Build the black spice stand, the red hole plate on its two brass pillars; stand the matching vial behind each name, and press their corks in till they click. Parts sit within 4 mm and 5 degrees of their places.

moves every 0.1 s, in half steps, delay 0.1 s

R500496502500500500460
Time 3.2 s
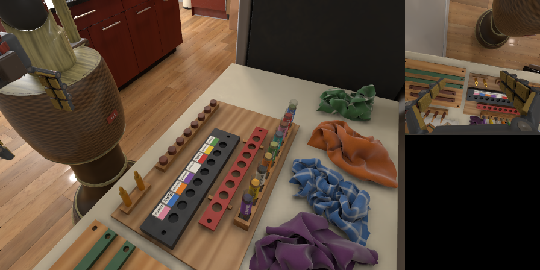C545 R417579336500600500531500595132e382445410

R506502501500492500460
R518512499500478500460
R529520499500466500500
R533522496500462500500
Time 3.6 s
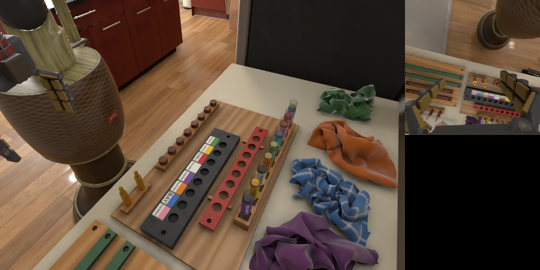C545 R419581335499600501522499598132e383445409

R533522496498460498460
R531524498498460498460
R531524498500460500460
R531524498500460500460
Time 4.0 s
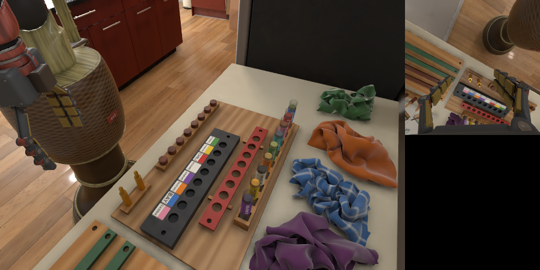C545 R426586334500600500494499600104e387448404

R531524496500460500460
R529526497500460498460
R529526499500462498460
R529526497498462498464
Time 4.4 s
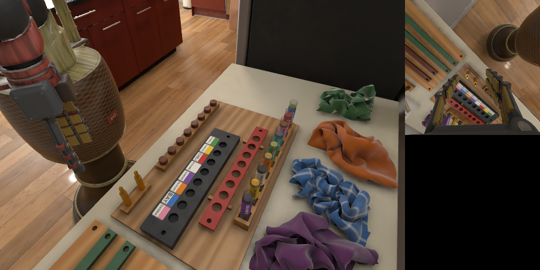C545 R433592333499600501467498594067e392451399

R529526497498460500500
R527528499500460500500
R525530498500460500500
R523532496500460498500
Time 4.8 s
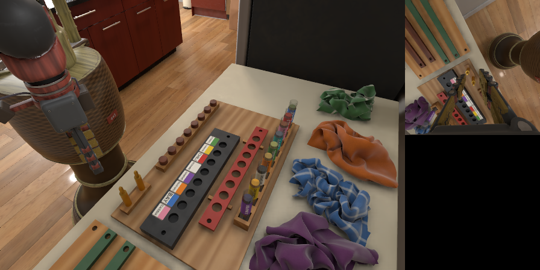C545 R438598332499600501445498584036e397454394

R522534500498460498500
R520534500498460498500
R518534499498462500500
R514536499500466500500
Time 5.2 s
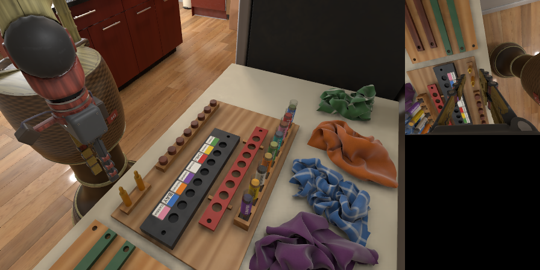C545 R443606331499600501422499562036e402458390

R512538500500474500500
R508536501
R502524502
R500510502
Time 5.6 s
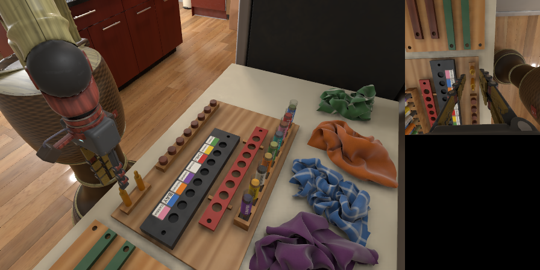C545 R445614331498600501413498550036e406463385

R498498502
hold
hold
hold
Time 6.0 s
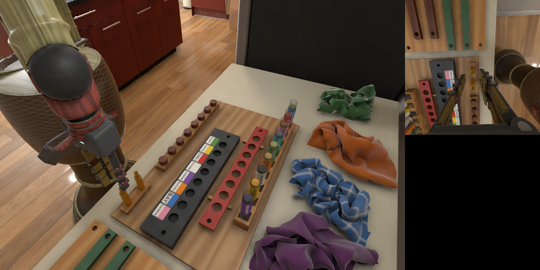C545 R445615331499600501414499550036e407464385

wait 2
R499494504
R497494506
hold
R497496504
hold
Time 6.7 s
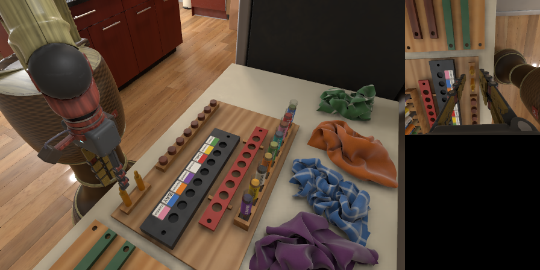C545 R445614331499600500414499550036e406463385

hold
R500518502
R502542502
R502568502
R502574500
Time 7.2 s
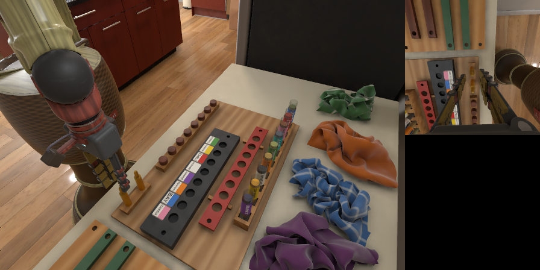C545 R445617331499600501414499550036e408466383

R498566502
R497544504498500498473
R498520502
R497506504
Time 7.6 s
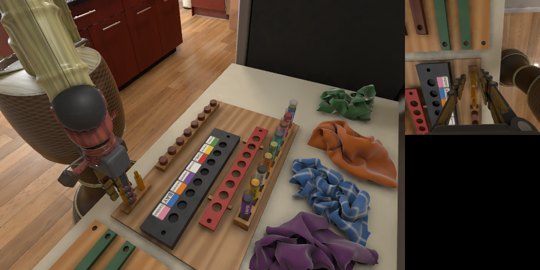C545 R446632331499600501414499550036e412474377

R500498502500500500500
hold
hold
hold
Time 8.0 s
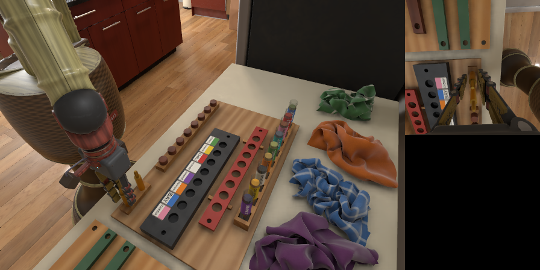C545 R445633331499600501414499550025e413474376

hold
hold
hold
R498478502
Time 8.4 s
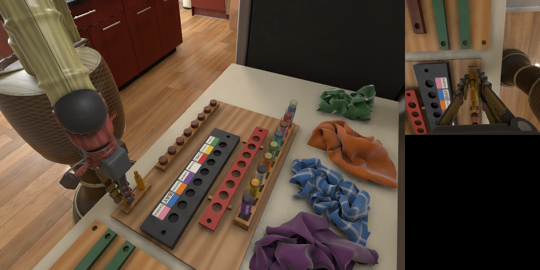C545 R446633331499600501414499550016e413474376

R502458498
R528438479
R556438460
R583454436
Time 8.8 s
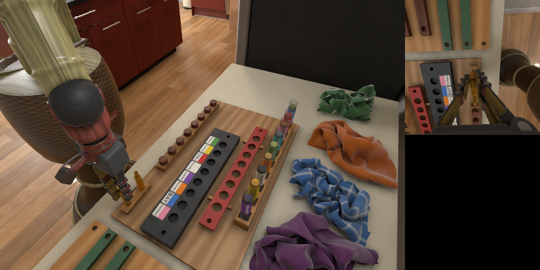C545 R447627330499600501414499550016e412471378

R590480429
R588502431
R576512441498498498500
R550518460
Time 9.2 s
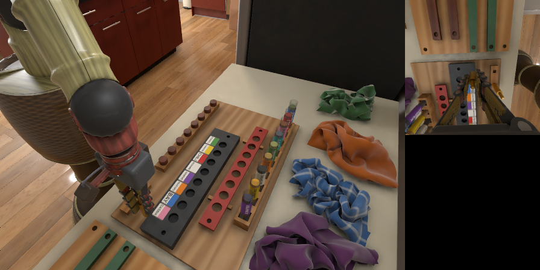C545 R464622316498600502414498550016e419477373

R526520480
R507512495
hold
hold
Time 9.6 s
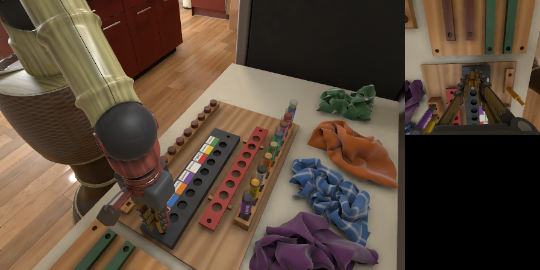C545 R472626310499600501413499550016e424484369

R500494502
hold
hold
hold
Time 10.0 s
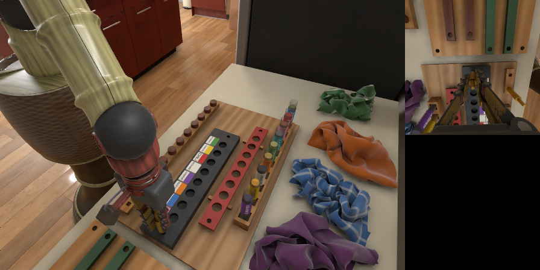C545 R472626310499600501413499550016e424484369

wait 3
R497496504
R497500504
R497504504
R500506502
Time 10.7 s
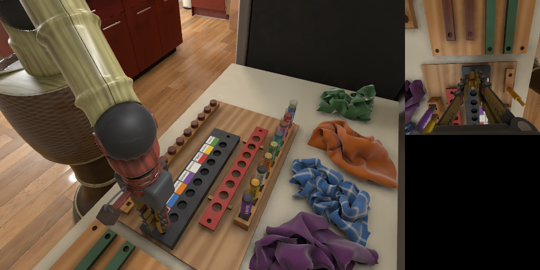C545 R472626310499600501413499550016e424484369

R500508502
R500508502
R497508504
R500506502
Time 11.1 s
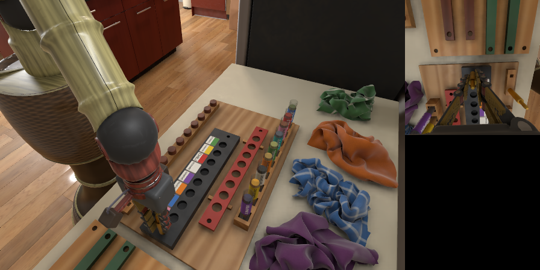C545 R472629310499600501413499550016e424485368

R500508502
R500506502
hold
hold
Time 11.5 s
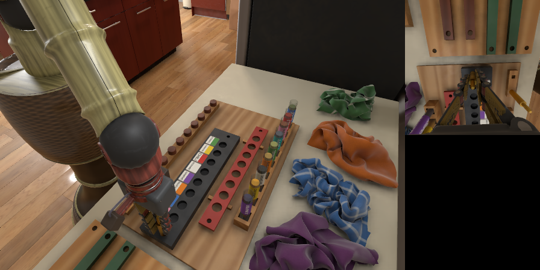C545 R472631310499600501413499550016e425487368

R500496502
hold
hold
hold
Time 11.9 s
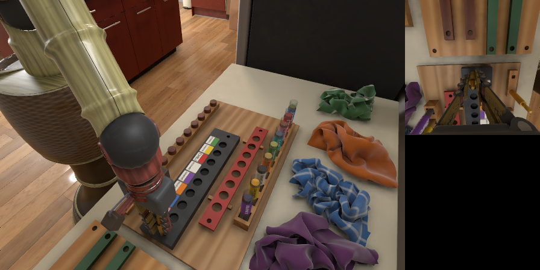C545 R472631310499600501413499550016e425487368

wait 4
R498496502500500500520
hold
hold
hold
R499496504
hold
hold
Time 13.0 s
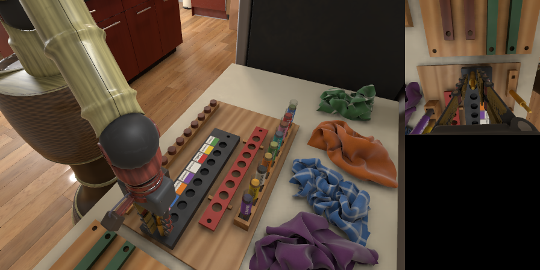C545 R472631310499600501413499550027e425487368

hold
hold
hold
R498484502
R498468502
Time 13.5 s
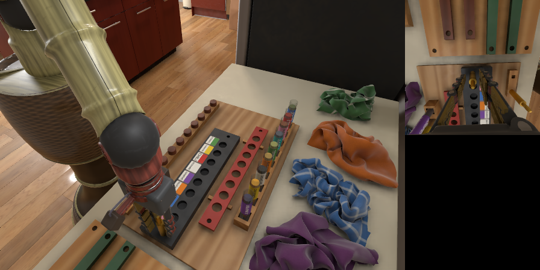C545 R472631310499600501413499550036e425487368

R498438502
R494422509
R482424533
R464444561500502500500
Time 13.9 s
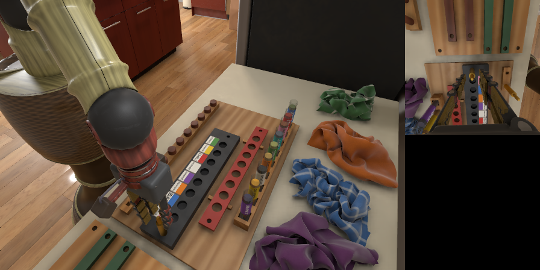C545 R471619311499600501413499550036e422481371

R450468584
R447480588
R446492592
R449498586
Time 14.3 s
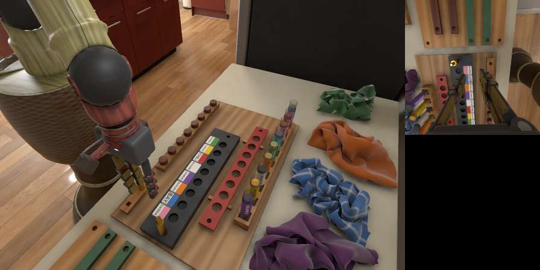C545 R462613327500600500414500550036e415469381

R453504579
R461508566
R474510544
R485512528
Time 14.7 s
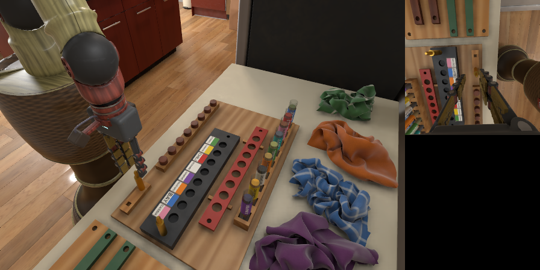C545 R454615341500600500414500550036e410463389

R492508511
R497502506
hold
hold
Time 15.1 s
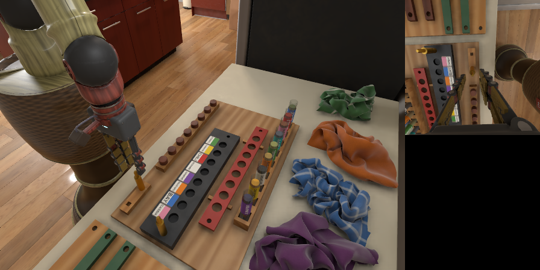C545 R452617343499600501414499550036e410463390

hold
R498514500
R500536500
R500560500
R500566500
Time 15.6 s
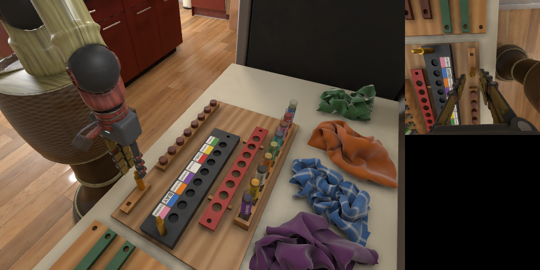C545 R452620343499600501414499550036e412465388

R498556502500500500500
R498538502500500500473
R499518504
R497506504
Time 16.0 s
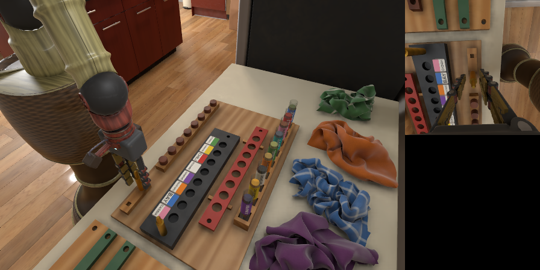C545 R452632342499600502414498550036e416472383

hold
hold
hold
hold
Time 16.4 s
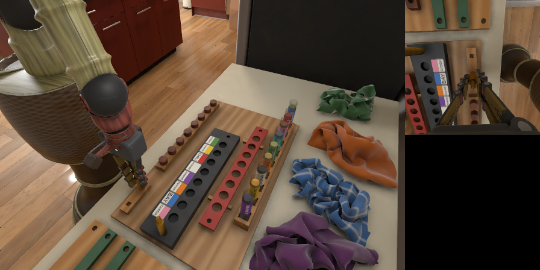C545 R452633343499600501414498550017e417473382

hold
hold
R500478502
R503458507
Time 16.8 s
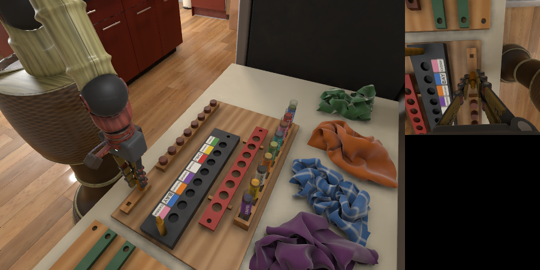C545 R452633343499600501414498550016e417473382

R524438525
R547436552
R573450568
R585468577
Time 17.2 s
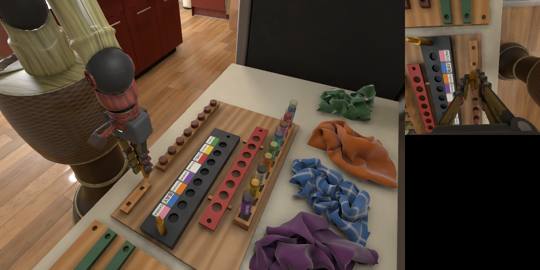C545 R457623347499600501414499550016e416467389

R591486578
R592490576
R592494574
R594494572
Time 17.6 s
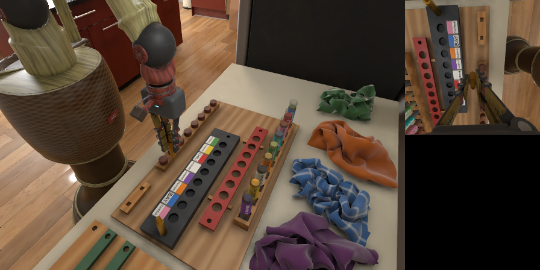C545 R477619363498600501414498550016e423466398

R597498571
R599500569
R602504566500498498500
R600508563
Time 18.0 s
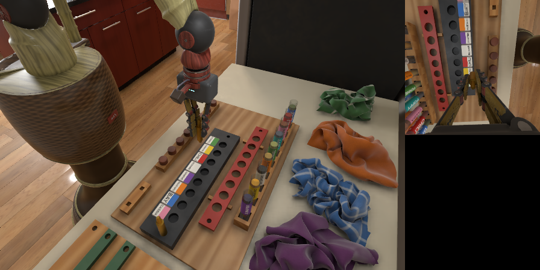C545 R496619377498600500414498550016e433470405

R591514556
R579520547
R555522531
R530524516
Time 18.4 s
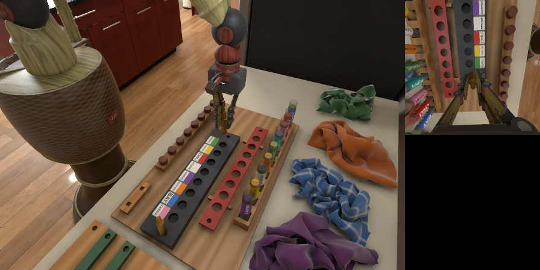C545 R513622387498600500413498550016e444477410

R509514504
R500504500
hold
hold
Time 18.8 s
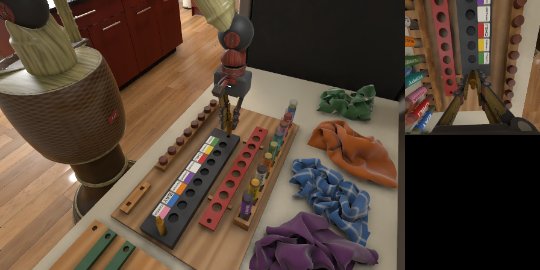C545 R517626389499600501413499550016e448480411

hold
hold
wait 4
R496496497
R497496495
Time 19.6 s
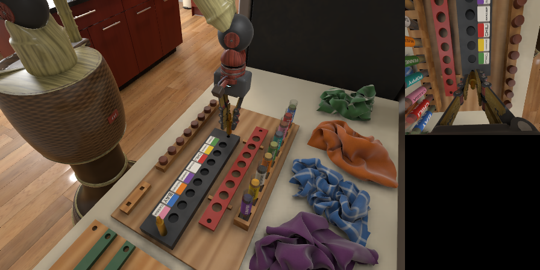C545 R517626389499600501413499550016e448480411

hold
R496496497
hold
hold
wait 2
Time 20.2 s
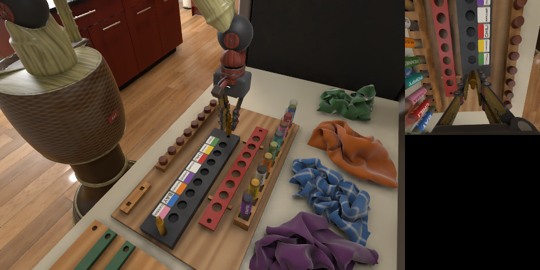C545 R517626389499600501413499550016e448480411

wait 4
R496496499
R496498499
R496502499
R498506500
R498508500
R498508500
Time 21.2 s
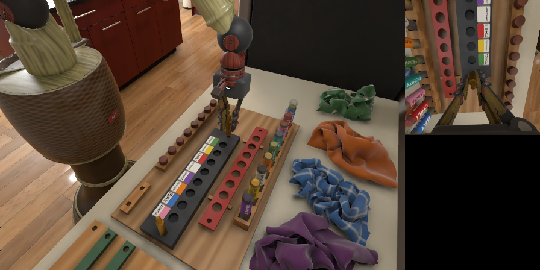C545 R517628389499600501413499550016e448481410

R498506500
R498506500
R498506500
R496506499
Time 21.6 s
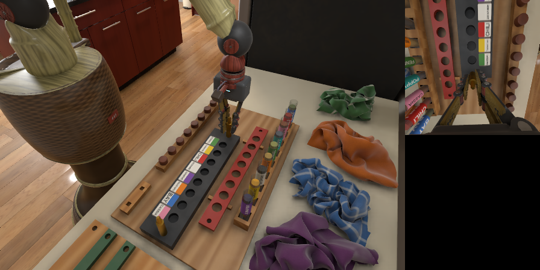C545 R517630389499600501413499550016e449482410

hold
hold
R498498500500500500520
hold
hold
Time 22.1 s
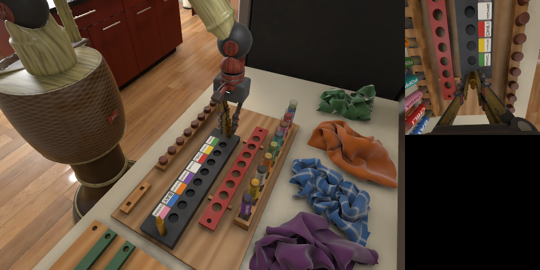C545 R517631389499600500413499550016e449483410

hold
hold
hold
hold
